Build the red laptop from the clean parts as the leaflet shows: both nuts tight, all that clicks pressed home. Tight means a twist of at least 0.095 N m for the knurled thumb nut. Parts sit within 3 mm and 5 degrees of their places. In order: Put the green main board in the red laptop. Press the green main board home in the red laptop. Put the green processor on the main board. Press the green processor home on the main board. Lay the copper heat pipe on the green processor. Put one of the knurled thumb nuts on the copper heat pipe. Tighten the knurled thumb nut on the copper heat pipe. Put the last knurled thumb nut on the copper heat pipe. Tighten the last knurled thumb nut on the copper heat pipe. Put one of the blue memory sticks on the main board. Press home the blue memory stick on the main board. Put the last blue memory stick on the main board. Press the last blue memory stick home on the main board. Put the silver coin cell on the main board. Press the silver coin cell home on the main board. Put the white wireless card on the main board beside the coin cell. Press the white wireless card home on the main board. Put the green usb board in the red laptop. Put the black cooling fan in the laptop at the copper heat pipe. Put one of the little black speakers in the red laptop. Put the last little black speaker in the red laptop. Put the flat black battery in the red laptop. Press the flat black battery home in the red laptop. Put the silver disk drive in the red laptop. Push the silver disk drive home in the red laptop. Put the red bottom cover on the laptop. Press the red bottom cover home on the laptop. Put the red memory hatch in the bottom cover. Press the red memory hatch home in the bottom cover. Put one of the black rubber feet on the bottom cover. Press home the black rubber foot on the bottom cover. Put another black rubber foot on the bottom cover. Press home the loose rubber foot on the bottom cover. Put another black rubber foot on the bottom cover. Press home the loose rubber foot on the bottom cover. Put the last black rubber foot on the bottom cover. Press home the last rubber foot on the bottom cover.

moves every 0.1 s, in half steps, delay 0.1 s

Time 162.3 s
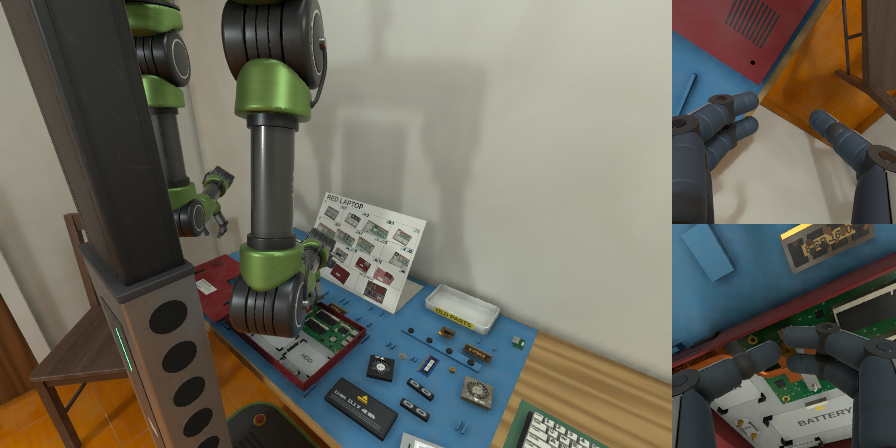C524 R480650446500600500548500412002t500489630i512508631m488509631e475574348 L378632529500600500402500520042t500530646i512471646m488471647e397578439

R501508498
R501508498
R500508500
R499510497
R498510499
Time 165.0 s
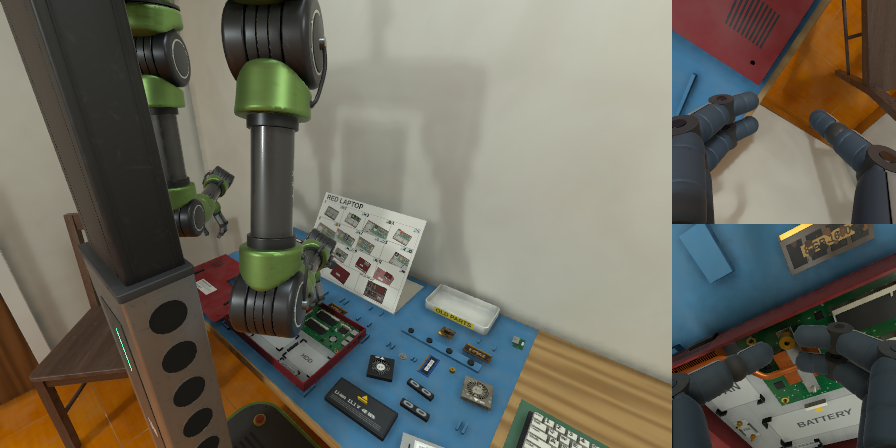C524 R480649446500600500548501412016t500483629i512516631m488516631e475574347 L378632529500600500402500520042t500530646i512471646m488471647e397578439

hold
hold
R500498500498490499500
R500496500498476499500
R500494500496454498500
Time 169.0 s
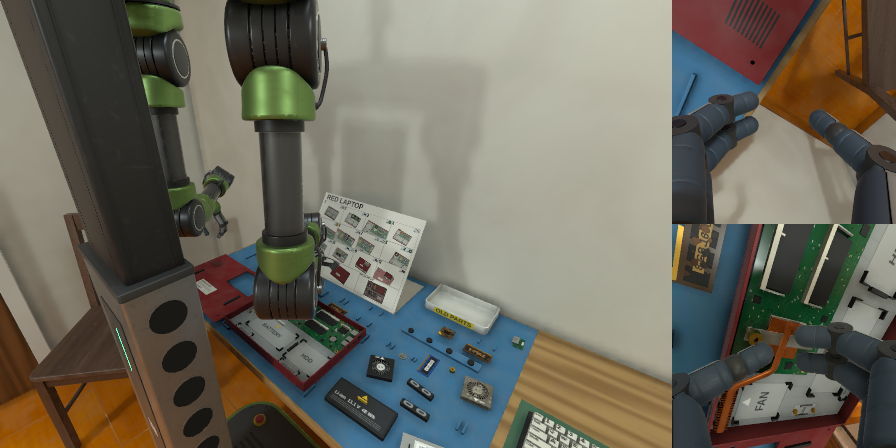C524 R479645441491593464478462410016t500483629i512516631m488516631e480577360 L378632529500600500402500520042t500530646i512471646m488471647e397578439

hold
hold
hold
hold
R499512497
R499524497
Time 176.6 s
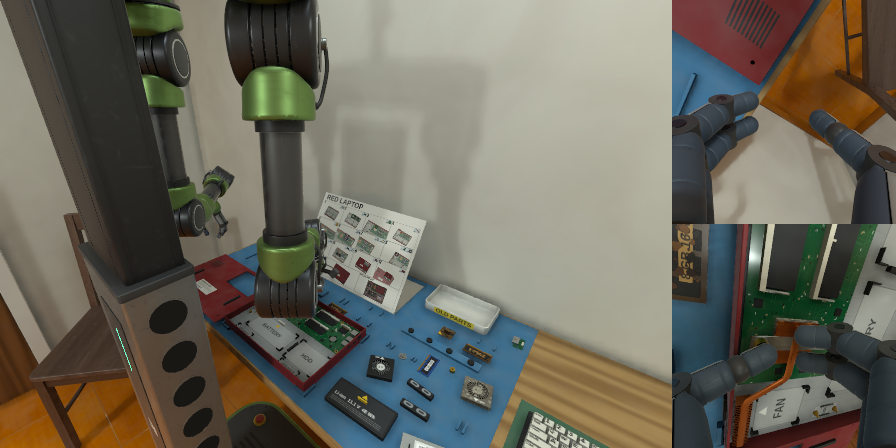C524 R477650442475593472439463430012t500486627i512516631m488516631e480577361 L378632529500600500402500520042t500530646i512471646m488471647e397578439

R485508513500656500500t500495504
R490508515498658499500t500494505
R494508517498658499500t500493505
R497508519498660499500
R502508519500660500500t500492506
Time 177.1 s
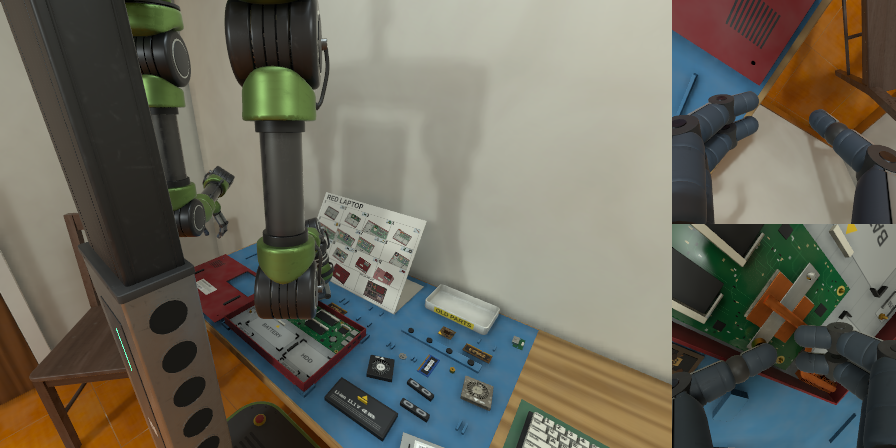C524 R476650446463593506408462513013t500486627i512516631m488516631e480577361 L378632529500600500402500520042t500530646i512471646m488471647e397578439

R507510517499658502500t500492506
R513510515499658502500t500492507
R516510512499658502500t500491507
R518510509497658501500
R520512505499658502500t500490507
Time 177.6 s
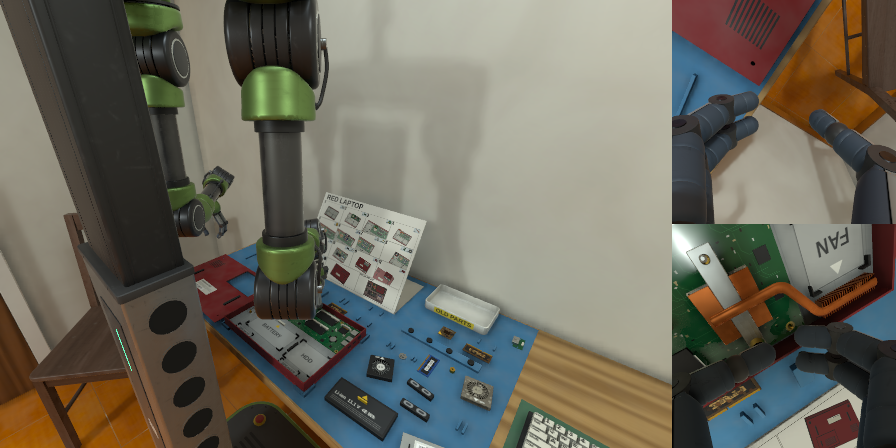C524 R479650450493592537480462590014t500485628i512516631m488516631e480577361 L378632529500600500402500520042t500530646i512471646m488471647e397578439

R521512499499658502500
R521512495499658502500t500490507
R519512489499658502500t500489507
R516514486499660502500
R513514482502660501500
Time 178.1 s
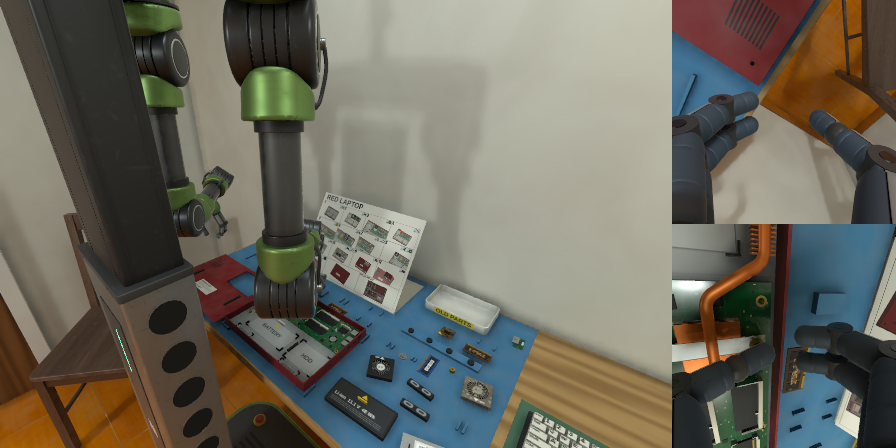C524 R484650449530593524572462558014t500485629i512516631m488516631e480577361 L378632529500600500402500520042t500530646i512471646m488471647e397578439

R510514480502660501500t500488507
R506514479502658501500
R503514477500658500500
R495512478500660500500t500487508
R493512479500660500500t500486508
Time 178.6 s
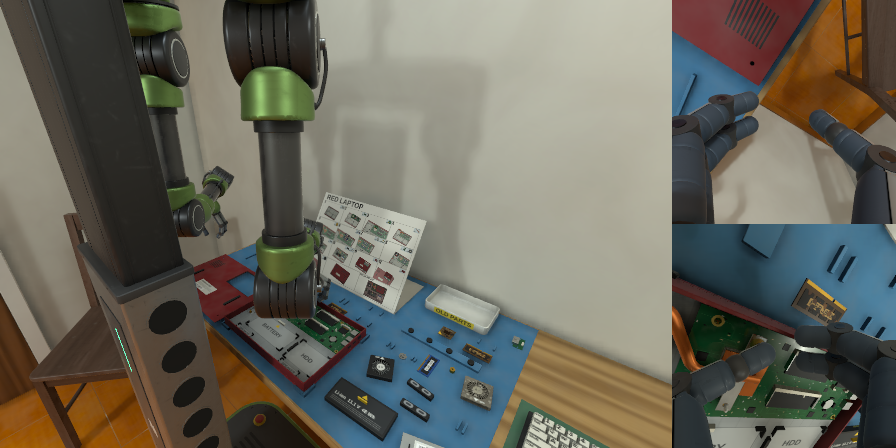C524 R484650444534593484584462462014t500485629i512516631m488516631e480577361 L378632529500600500402500520042t500530646i512471646m488471647e397578439

R487514480500660500500
R486510484500650500500t500485508
R487492489501610498500
R492472494501554498500t500484507
R500470500501476498500
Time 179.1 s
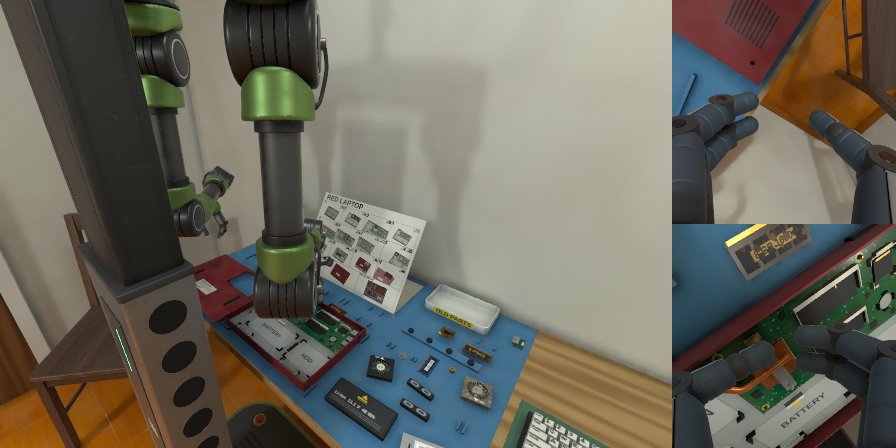C524 R482647441513593465534463414022t500477634i512516631m488516631e480577360 L378632529500600500402500520042t500530646i512471646m488471647e397578439

R507478508500412500500
R513488511500370500500t500503498
R513496515500352500500t500510495
R509498518502346501500t500511495
R505500518501342503500t500508496
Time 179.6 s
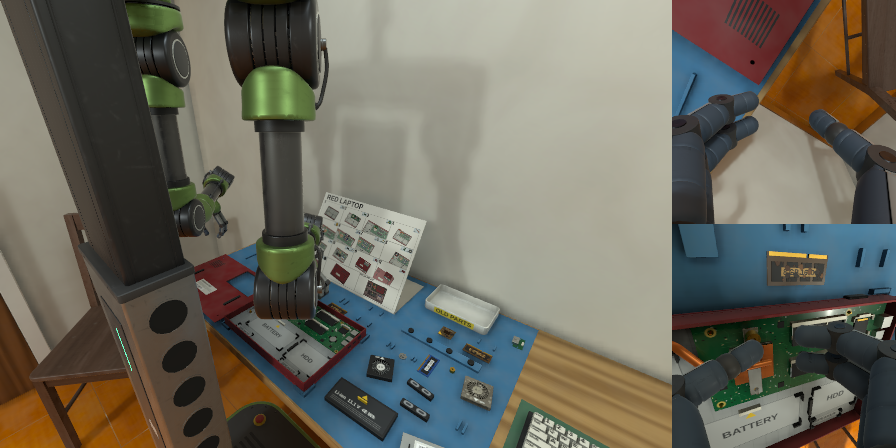C524 R485645444537592489589462474019t500480631i512516631m488516631e480577360 L378632529500600500402500520042t500530646i512471646m488471647e397578439

R499500520499342502500t500504498
R495500520499342502500
R490500520500344500500
R487500518500344500500
R482500514499344502500
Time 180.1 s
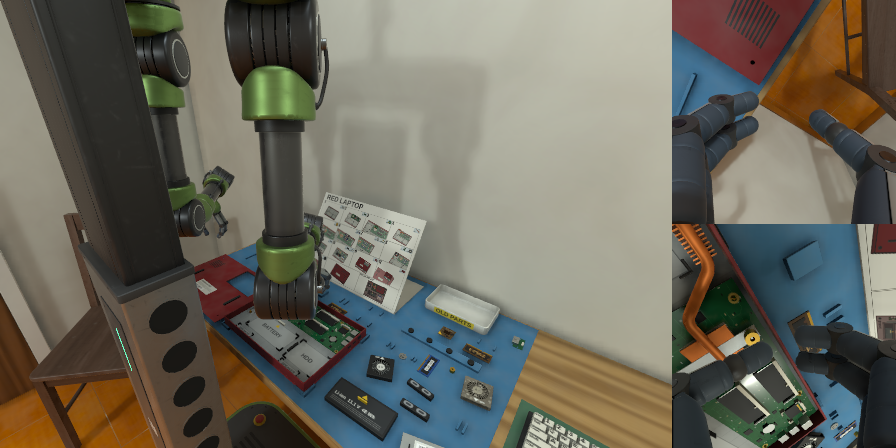C524 R484645449529592525570462560016t500483630i512516631m488516631e480577360 L378632529500600500402500520042t500530646i512471646m488471647e397578439

R479500510499342502500
R478500505499342502500
R476500499500342500500
R477500493498344499500
R478500487498344499500
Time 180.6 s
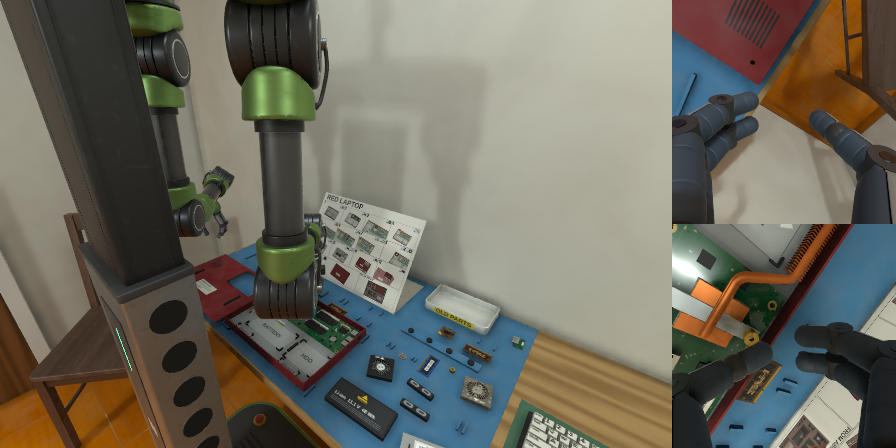C524 R479645451487592536468462587016t500483630i512516631m488516631e480577360 L378632529500600500402500520042t500530646i512471646m488471647e397578439

R481500484498342499500
R485500481500342500500
R488500479500342500500
R494500477501342498500
R499500475501342498500
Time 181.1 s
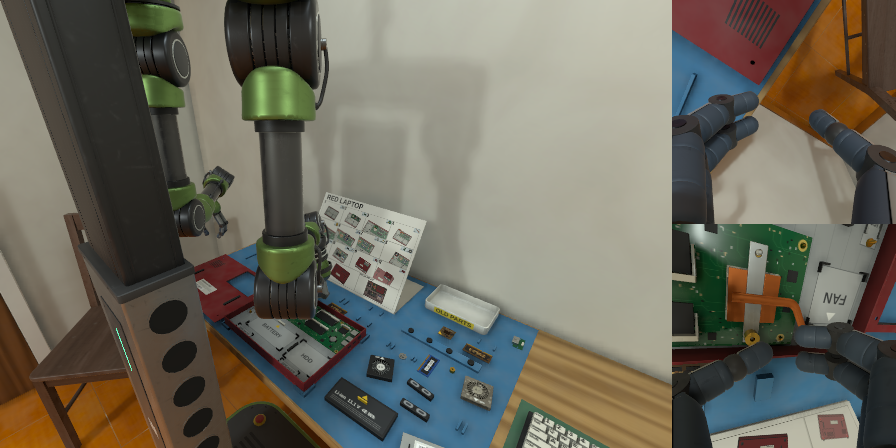C524 R475646447462592504408461510016t500483630i512516631m488516631e480577360 L378632529500600500402500520042t500530646i512471646m488471647e397578439

R503498475501344498500
R509498478501344498500
R512500479501344498500
R517502484503342499500
R520506487503350499500
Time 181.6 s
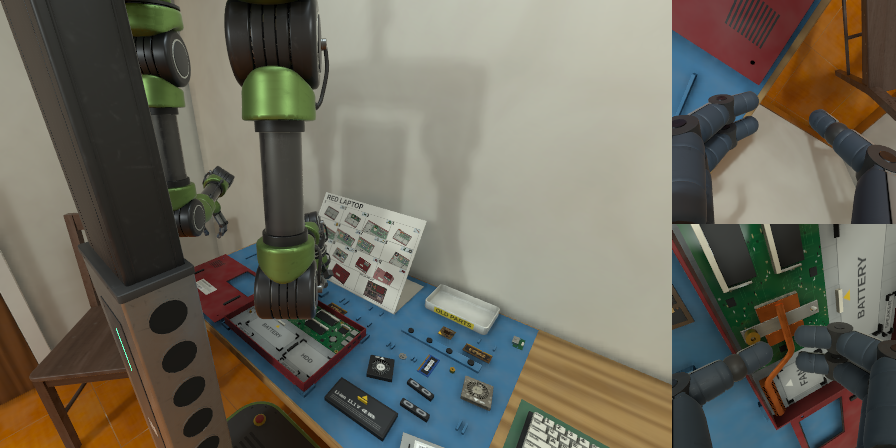C524 R477646442476592470442462428016t500483630i512516631m488516631e480577360 L378632529500600500402500520042t500530646i512471646m488471647e397578439

R515506492503392499500
hold
R504500497500476500500
hold
R501498498500498500500
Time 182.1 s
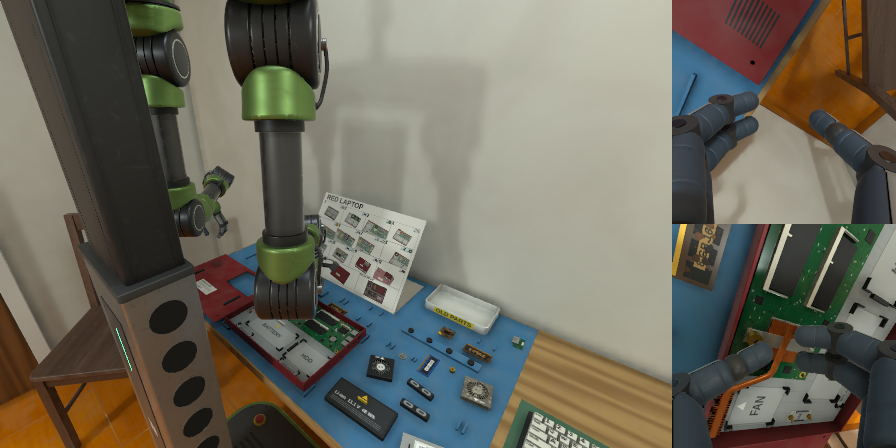C524 R479646441493593463482462409016t500483630i512516631m488516631e480577360 L378632529500600500402500520042t500530646i512471646m488471647e397578439

hold
R501506498
R499516497
R499524497
R498528499
R496524500500526500500
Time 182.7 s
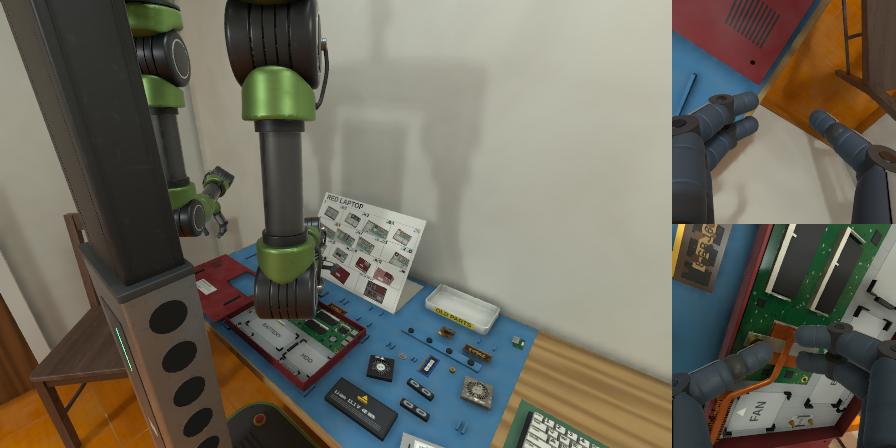C524 R479650441493593463481463409015t500484629i512516631m488516631e480577360 L378632529500600500402500520042t500530646i512471646m488471647e397578439

R490516502500574500500
R486510502500618500500
R482508505500644500500t500496503
R484508510500654500500t500495504
R487508513498658499500t500494504
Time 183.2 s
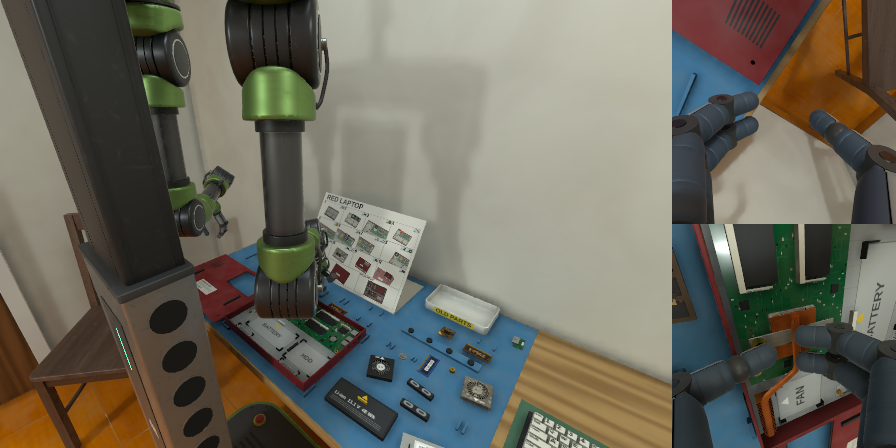C524 R476650443470593478426463445013t500486627i512516631m488516631e480577360 L378632529500600500402500520042t500530646i512471646m488471647e397578439

R492508516498658499500
R496508518498658499500t500493505
R502508519498658499500
R505508518499658502500t500493506
R510510516499658502500t500492506
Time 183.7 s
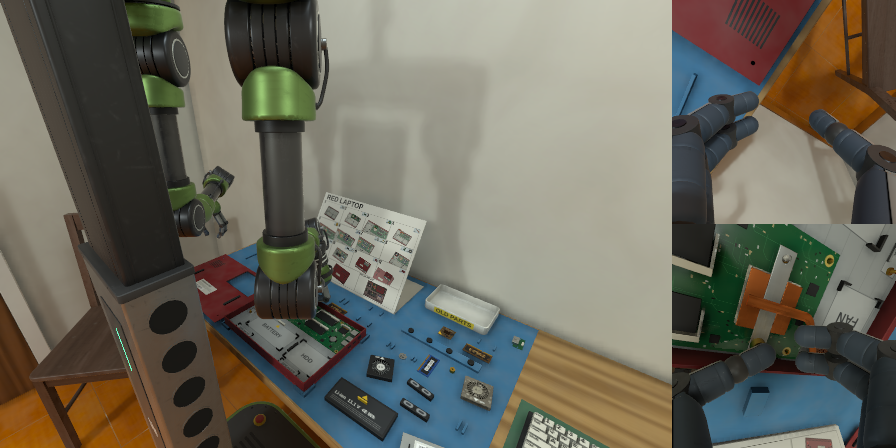C524 R476650448469592521423462551014t500485628i512516631m488516631e480577361 L378632529500600500402500520042t500530646i512471646m488471647e397578439

R513510513499658502500t500492506
R518510509497658501500
R520510505497658501500t500492507
R520510501499658502500t500491507
R520510496499658502500
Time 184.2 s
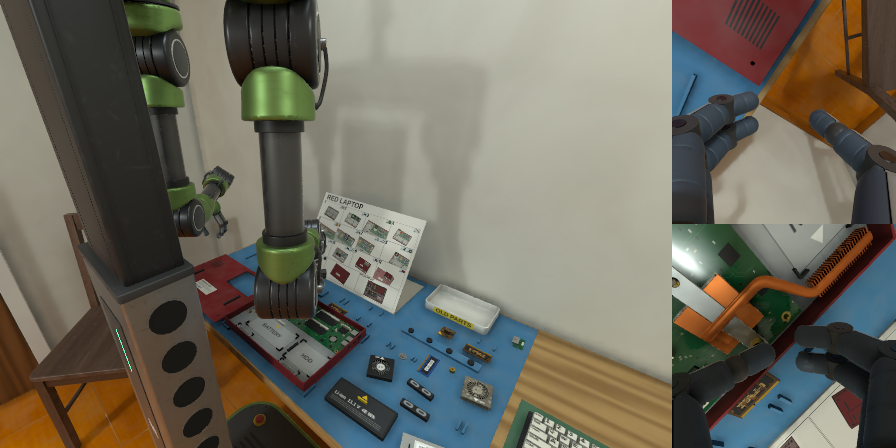C524 R481650450505592538510462592014t500485629i512516631m488516631e480577361 L378632529500600500402500520042t500530646i512471646m488471647e397578439

R520512492499660502500t500490507
R518512486499660502500
R515512483500660500500
R512512481500658500500t500489507
R508512479500658500500
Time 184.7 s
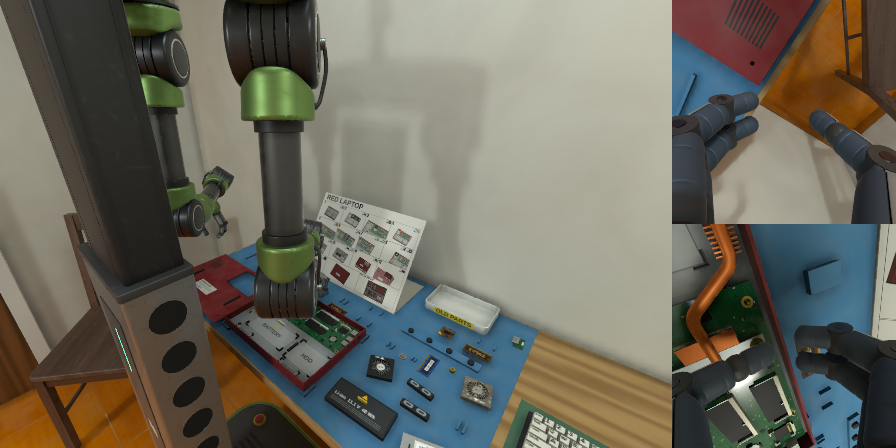C524 R484650447536592513587462532014t500485629i512516631m488516631e480577361 L378632529500600500402500520042t500530646i512471646m488471647e397578439

R504512478502660501500t500488507
R498512477502660501500
R494512477502660501500t500487507
R490512479500658500500
R485512481500658500500t500486507
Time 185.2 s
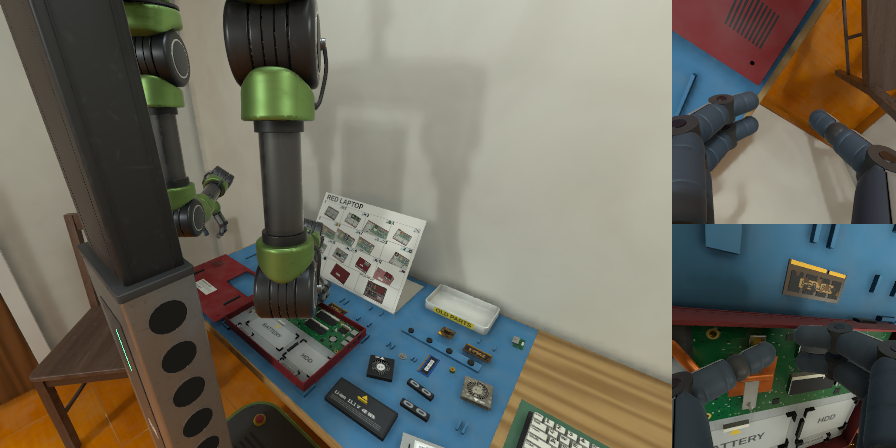C524 R484650443530593477574462444014t500485629i512516631m488516631e480577361 L378632529500600500402500520042t500530646i512471646m488471647e397578439

R485500486500632500500
R489480490501586498500t500485507
R497470496501516498500t500485506
R505472503501442498500
R510484507500388500500t500495501
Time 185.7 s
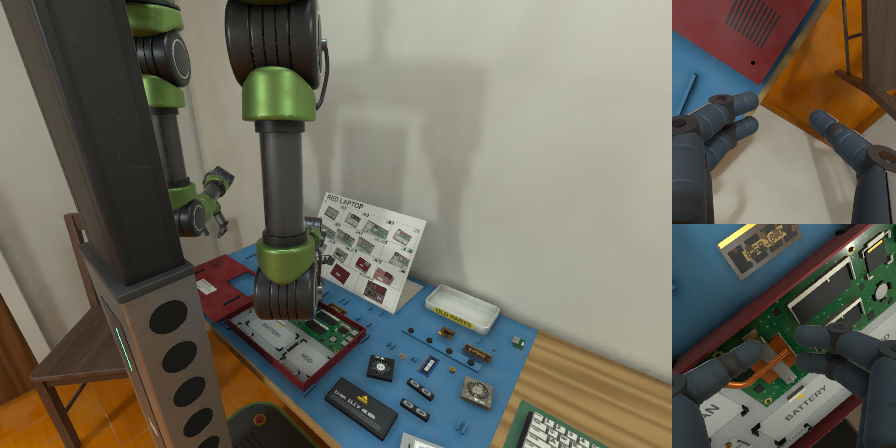C524 R483646441520593468548462421028t500471635i512516631m488516631e480577360 L378632529500600500402500520042t500530646i512471646m488471647e397578439

R512492512500358500500t500508496
R510498516500348500500t500511495
R506498519500344500500t500510495
R503500521500342500500
R498500521499342502500
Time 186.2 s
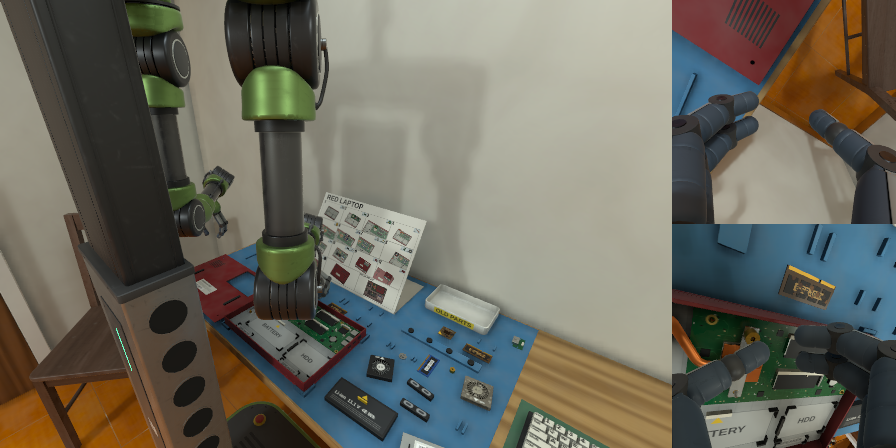C524 R485645445538592498592461494017t500482630i512516631m488516631e480577360 L378632529500600500402500520042t500530646i512471646m488471647e397578439

R492500521499342502500
R487500518499344502500
R484500514499344502500
R481500511499344502500
R479500505499342502500
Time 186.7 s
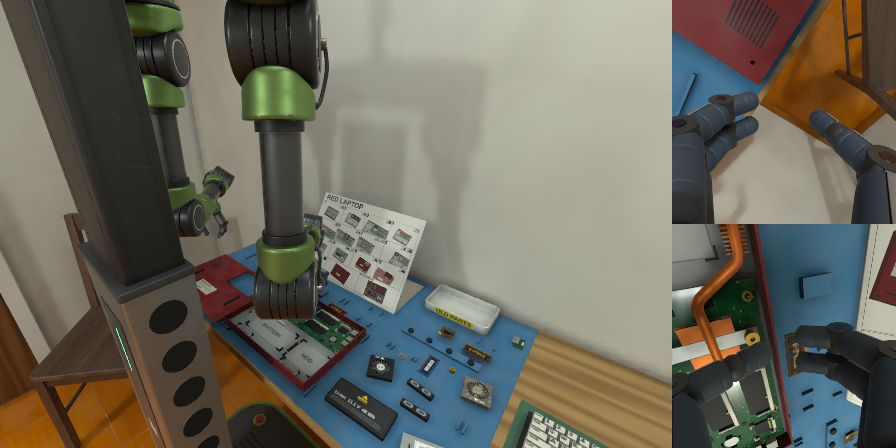C524 R483645450519592533547462580017t500482630i512516631m488516631e480577360 L378632529500600500402500520042t500530646i512471646m488471647e397578439

R477500502500342500500
R477500497498342499500
R478500491498344499500
R479500488498344499500
R482500482500342500500
